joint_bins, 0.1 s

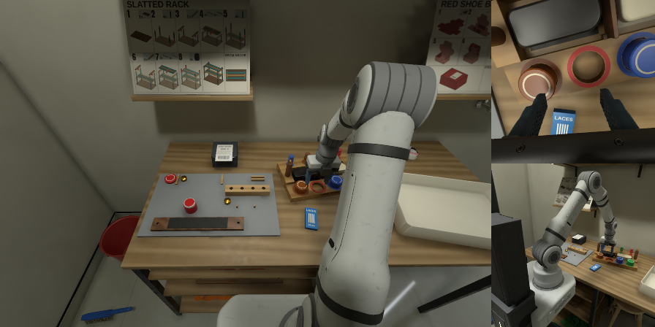R joints 15 34 106 0 40 -17, 566 -131 96, 0 0 -100, 4 -100 0, 66. Torso joints 498. Base. Head 0 44. Camera 6 150 733, 72 0 -69, 0 -100 0

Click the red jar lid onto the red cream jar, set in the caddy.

118 128 129 127 128 126 153 128 128 128 128 128 128
